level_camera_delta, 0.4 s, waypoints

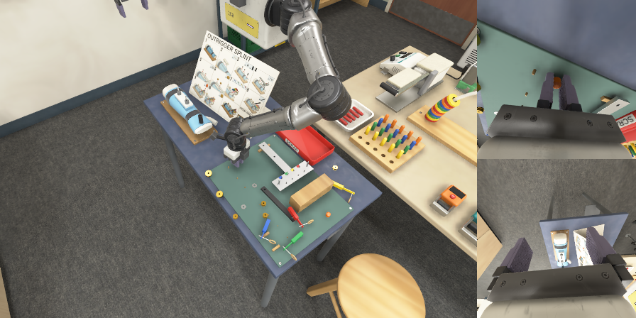R -446 586 1228, 0 100 0, 76 0 64, 94. L -11 907 665, 0 100 0, 64 0 77, 14. Base. Camera 927, 0 80 60, 100 1 0

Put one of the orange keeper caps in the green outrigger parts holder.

R500500500 L500503499500500500511 B499500500
